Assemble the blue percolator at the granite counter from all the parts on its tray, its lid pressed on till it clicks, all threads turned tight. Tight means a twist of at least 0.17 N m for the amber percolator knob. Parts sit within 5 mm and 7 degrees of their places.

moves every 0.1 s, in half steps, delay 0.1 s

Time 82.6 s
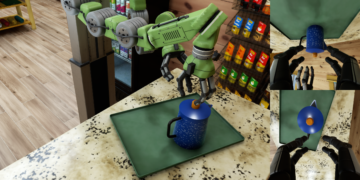C536 R552617401500600500563500422041t518471646i518529646m482528646r482471646e500582451 L550630452520567429596500527063t518540646i518461646m482461646r482539647e518641550

R495496509
hold
L499498504
hold
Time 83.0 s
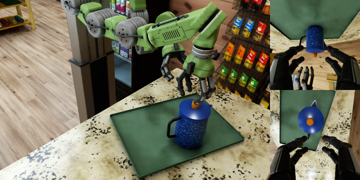C536 R552617402500600500563500422041t518471646i518529646m482528646r482471646e500582451 L550631452520567429596500527063t518540646i518461646m482461646r482539647e518641550

hold
hold
hold
hold
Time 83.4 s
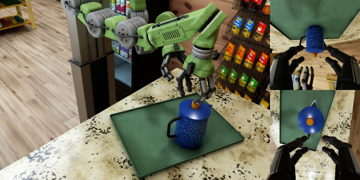C536 R552617402500600500563500422041t518471646i518529646m482528646r482471646e500582451 L550630452520567429596500527063t518540646i518461646m482461646r482539647e518641550

hold
hold
hold
hold
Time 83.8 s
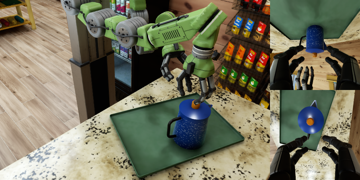C536 R552617402500600500563500422041t518471646i518529646m482528646r482471646e500582451 L550630452520567429596500527063t518540646i518461646m482461646r482539647e518641550

done
